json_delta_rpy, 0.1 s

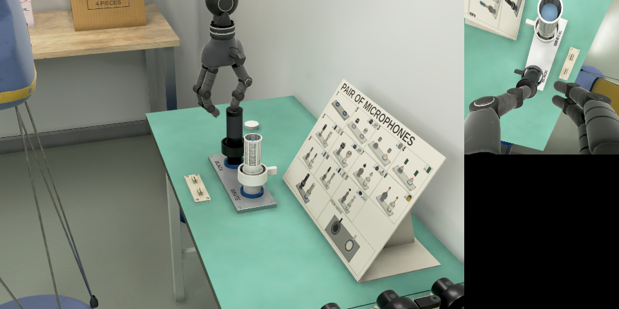R 606 -177 995, 1 0 -100, -99 -16 -1, 41, tips 0 -32 176, 15 32 178, -15 32 178. Base. Camera 138 -1417 1576, 32 82 -48, 93 -37 0

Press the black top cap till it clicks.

{"arm": {"position": {"x": 0.0, "y": -0.4, "z": -1.0}, "grip": 0.28}}
